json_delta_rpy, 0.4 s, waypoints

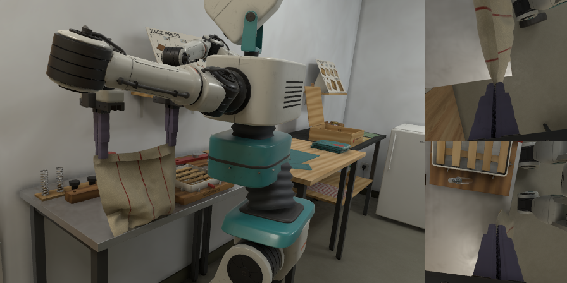R 283 76 222, -1 0 -100, -99 17 1, 2. L 327 315 220, -1 0 -100, -98 18 1, 2. Base. Camera -313 898 450, 47 -86 -21, -87 -49 7

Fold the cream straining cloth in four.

{"right": {"position": {"x": 67.9, "y": -11.8, "z": -45.4}, "rotation": {"roll": 0.2, "pitch": -0.3, "yaw": -0.1}, "grip": 0.01}, "left": {"position": {"x": 67.8, "y": -13.1, "z": -44.8}, "rotation": {"roll": -0.1, "pitch": -0.6, "yaw": -0.1}, "grip": 0.00}, "base": {"forward": -0.1, "left": 0.0, "turn_left": 0.0}}
